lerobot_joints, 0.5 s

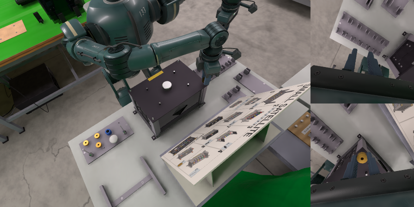R joints 104 -10 -95 64 -74 90 -166, 447 127 208, 0 0 -100, 86 -50 0, 24. L joints 144 83 -125 125 -74 102 60, 320 352 237, 0 0 -100, 31 -95 0, 27. Torso joints 364. Base. Camera 731 -255 763, -49 23 -84, 57 81 -11
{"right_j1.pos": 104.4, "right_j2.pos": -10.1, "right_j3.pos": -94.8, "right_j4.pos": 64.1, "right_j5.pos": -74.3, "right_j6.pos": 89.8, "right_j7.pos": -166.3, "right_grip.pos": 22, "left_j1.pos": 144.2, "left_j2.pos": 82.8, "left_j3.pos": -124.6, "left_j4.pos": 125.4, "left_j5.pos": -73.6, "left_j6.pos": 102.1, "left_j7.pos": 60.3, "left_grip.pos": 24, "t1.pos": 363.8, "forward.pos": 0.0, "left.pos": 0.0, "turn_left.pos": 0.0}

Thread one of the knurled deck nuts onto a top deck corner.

{"right_j1.pos": 103.2, "right_j2.pos": -10.0, "right_j3.pos": -95.7, "right_j4.pos": 64.8, "right_j5.pos": -75.0, "right_j6.pos": 88.5, "right_j7.pos": -163.8, "right_grip.pos": 0, "left_j1.pos": 144.2, "left_j2.pos": 82.8, "left_j3.pos": -124.7, "left_j4.pos": 125.3, "left_j5.pos": -73.6, "left_j6.pos": 102.1, "left_j7.pos": 60.2, "left_grip.pos": 24, "t1.pos": 363.8, "forward.pos": 0.0, "left.pos": 0.0, "turn_left.pos": 0.0}
